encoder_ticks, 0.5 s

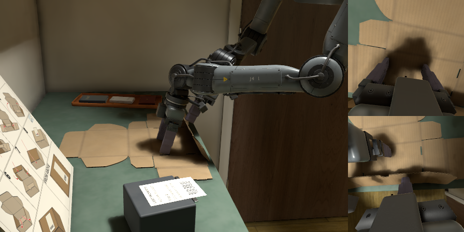R joints 11 25 -58 105 4 -73 52, 416 -54 856, 47 5 -88, 10 -99 0, 0. L joints 17 4 -34 76 -16 -75 50, 517 51 818, 27 0 -96, 0 -100 0, 90. Torso joints 537. Base. Camera 624 1017 1242, -13 -93 -33, -99 13 2
2168,2328,1389,3245,2090,1218,2641,0,2241,2092,1659,2917,1865,1197,2613,90,537,0,0,2048

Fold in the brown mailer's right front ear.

2043,2427,1452,3365,2060,1211,2680,0,2235,2095,1653,2906,1868,1209,2614,90,536,0,0,2048
